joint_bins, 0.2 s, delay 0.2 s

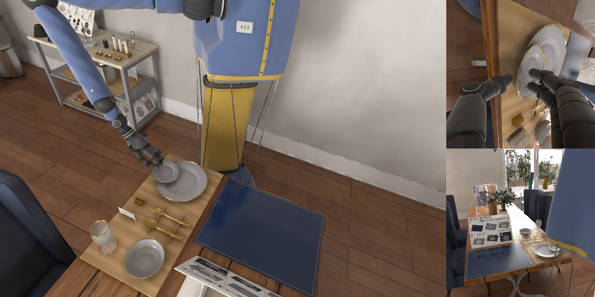R joints 63 93 -132 119 2 5 37, 332 -463 823, 35 53 -77, 42 64 64, 28, tips 0 -26 176, 15 25 178, -15 24 178. Torso joints 890. Camera 1159 -369 1758, -68 20 -70, 18 98 10

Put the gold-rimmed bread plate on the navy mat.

128 128 128 128 128 128 128 19 128 131 128 128 125 128 128 125 128 128
